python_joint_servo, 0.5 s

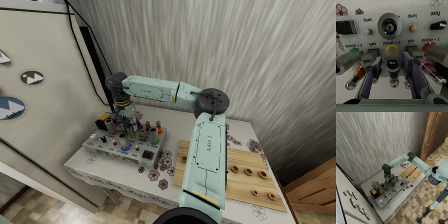R joints 5 107 -83 100 -72 94 -85, 567 363 136, -1 0 -100, -1 100 0, 50. Torso joints 572. Base. Head 20 38. Camera 237 30 564, 74 27 -62, 34 -94 0
arm.servo_j([0.092, 1.864, -1.453, 1.738, -1.256, 1.633, -1.478])
arm.gripper.move(0.050)
torso.move(0.572)
base.move(0.000, 0.000, 0.000)
head.move(0.350, 0.663)

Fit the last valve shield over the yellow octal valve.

arm.servo_j([0.087, 1.889, -1.428, 1.712, -1.228, 1.663, -1.487])
